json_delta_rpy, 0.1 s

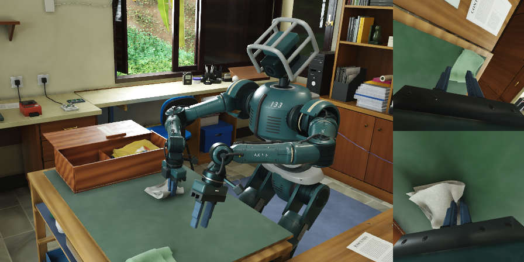R 492 -104 29, 2 -10 -100, -1 100 -10, 9. L 646 299 152, 37 7 -93, 91 17 37, 35. Base. Camera 1230 1089 764, -55 -77 -32, -82 57 3

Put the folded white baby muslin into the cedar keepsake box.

{"right": {"position": {"x": 0.8, "y": -0.5, "z": 1.8}, "grip": 0.04}}
